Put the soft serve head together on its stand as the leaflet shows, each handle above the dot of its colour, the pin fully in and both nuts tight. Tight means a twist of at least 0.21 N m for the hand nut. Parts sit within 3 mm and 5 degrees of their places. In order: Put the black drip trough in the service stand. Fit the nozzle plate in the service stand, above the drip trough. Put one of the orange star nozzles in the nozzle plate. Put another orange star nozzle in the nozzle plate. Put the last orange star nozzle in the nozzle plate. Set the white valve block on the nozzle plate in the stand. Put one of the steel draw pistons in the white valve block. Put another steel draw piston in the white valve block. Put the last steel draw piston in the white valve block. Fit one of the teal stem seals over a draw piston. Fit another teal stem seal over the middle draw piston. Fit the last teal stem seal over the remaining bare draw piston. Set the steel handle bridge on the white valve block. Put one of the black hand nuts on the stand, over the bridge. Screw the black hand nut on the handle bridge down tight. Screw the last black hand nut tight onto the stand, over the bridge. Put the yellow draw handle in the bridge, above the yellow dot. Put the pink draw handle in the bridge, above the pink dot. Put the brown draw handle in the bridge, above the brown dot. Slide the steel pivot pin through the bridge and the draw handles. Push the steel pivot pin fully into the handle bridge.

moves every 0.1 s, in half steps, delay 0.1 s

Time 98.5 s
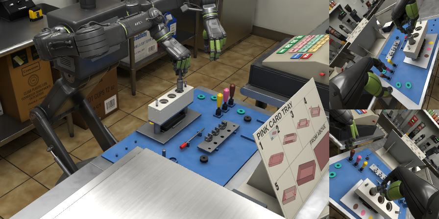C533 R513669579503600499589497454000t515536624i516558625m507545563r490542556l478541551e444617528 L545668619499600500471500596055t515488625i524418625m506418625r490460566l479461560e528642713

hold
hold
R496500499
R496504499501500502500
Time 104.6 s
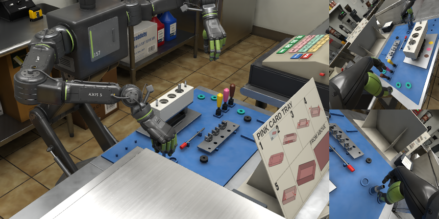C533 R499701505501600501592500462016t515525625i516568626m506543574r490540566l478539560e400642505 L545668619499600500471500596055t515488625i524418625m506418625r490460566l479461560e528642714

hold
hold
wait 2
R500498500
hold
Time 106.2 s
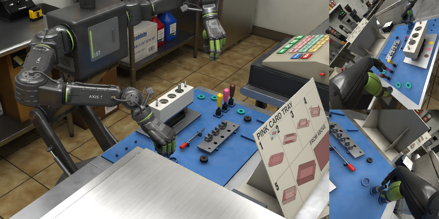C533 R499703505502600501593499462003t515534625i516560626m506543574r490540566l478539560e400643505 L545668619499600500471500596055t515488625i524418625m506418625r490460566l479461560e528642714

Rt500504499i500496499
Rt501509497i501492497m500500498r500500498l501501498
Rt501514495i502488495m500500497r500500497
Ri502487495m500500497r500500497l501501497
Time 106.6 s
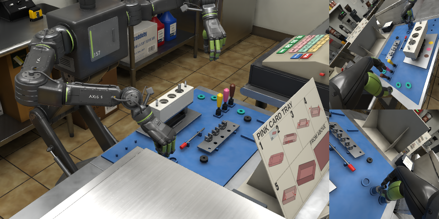C533 R499703505502600501593499462001t515535625i516557626m506543574r490540565l479539559e401643505 L545668619499600500471500596055t515488625i524418625m506418625r490460566l479461560e528642714

Rt501514495i502486495m500500497r500500497
R498494501m500500497r500500497l500500498
R498482501m500500497r500500497l500500498
R499464503m500500497r500500497l500500498e498478501
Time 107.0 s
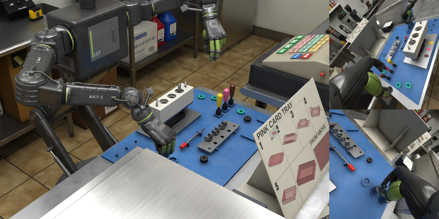C533 R499703505502600501593499462000t515536624i516557626m506544570r490540561l479540556e401643505 L545668619499600500471500596055t515488625i524418625m506418625r490460566l479461560e528642714

R499442511
R501426523500502500500m500500497r500501497l500501498
R504420545500504500500
R506422565m500500497l500501498
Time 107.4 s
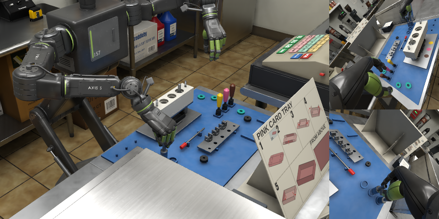C533 R499692508502600500592499462000t515536624i516557626m506544567r490540558l479540553e400638505 L545668619499600500471500596055t515488625i524418625m506418625r490460566l479461560e528642714

R508428579500502500500
R510436585499504498500t502514496m500501498r499501499l500501499e533458511
R509444589
R508450592500504500500
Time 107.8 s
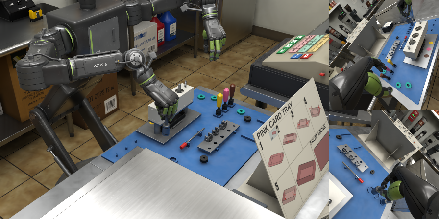C533 R501677524503600500591498459000t515536624i516557626m506544564r490541556l478542552e405630506 L545668619499600500471500596055t515488625i524418625m506418625r490460566l479461560e528642714

R508454594500504500500
R509456596500504500500
R509460596
R509464596499502498500e559458536
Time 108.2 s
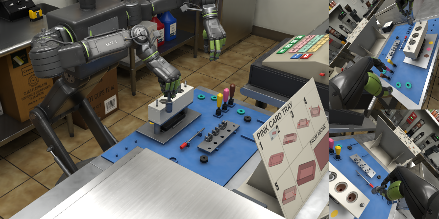C533 R503668544502600499590498457000t515536625i516557626m506545563r490542556l478542551e416622511 L545668619499600500471500596055t515488625i524418625m506418625r490460566l479461560e528642714

R507476590499504498500
R506488580
R504506560
R502520539
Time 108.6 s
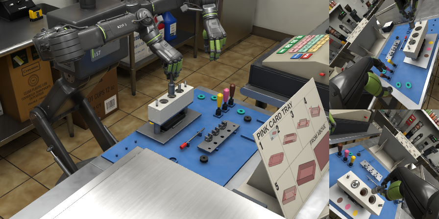C533 R505663564503600499589497455000t515536625i516557626m506545563r490542556l478542551e429615518 L545668619499600500471500596055t515488625i524418625m506418625r490460566l479461560e528642714

R498526521
R498520507
R498510501
hold
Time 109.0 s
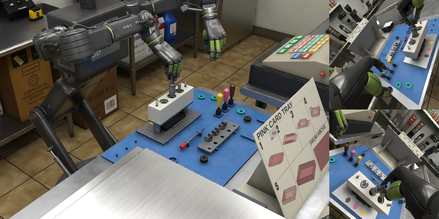C533 R506668569503600499589497455000t515536625i516557626m506545563r490542556l478542551e434617521 L545668619499600500471500596055t515488625i524418625m506418625r490460566l479461560e528642714

hold
hold
R496500499
R496504499498500501500
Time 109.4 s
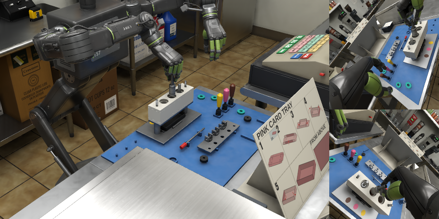C533 R506669569503600499589497455000t515536625i516557626m506545563r490542556l478542551e434617521 L545668619499600500471500596055t515488625i524418625m506418625r490460566l479461560e528642714

R496506499
R496508499
R496506499
R496504499
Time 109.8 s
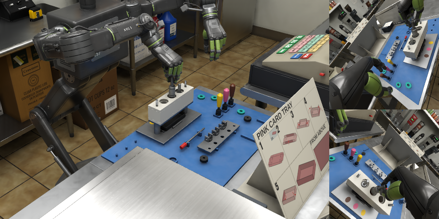C533 R505671569502600498589497455000t515536625i516557626m506545563r490542556l478542551e434618521 L545668619499600500471500596055t515488625i524418625m506418625r490460566l479461560e528642714

R496504501
R498504501
R498506501
R497506499e503498503
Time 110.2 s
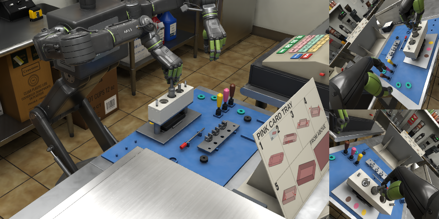C533 R505672569502600498589497455000t515536625i516557626m506545563r490542556l478542551e435619520 L545668619499600500471500596055t515488625i524418625m506418625r490460566l479461560e528642714

R496506499
R496506499
hold
R497500499
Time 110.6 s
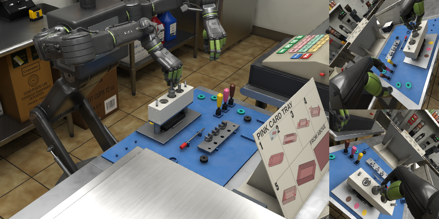C533 R505674569502600498589497455000t515536625i516557626m506545563r490542556l478542551e435619520 L545668619499600500471500596055t515488625i524418625m506418625r490460566l479461560e528642714

hold
hold
hold
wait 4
R496512499
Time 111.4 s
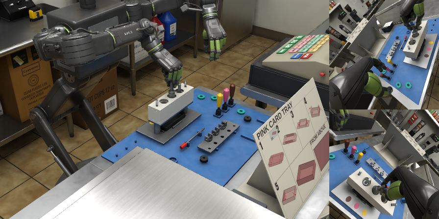C533 R505675569502600498589497455000t515536625i516557626m506545563r490542556l478542551e435619520 L545668619499600500471500596055t515488625i524418625m506418625r490460566l479461560e528642714

R496528499
R496534499
R496532501
R496520501
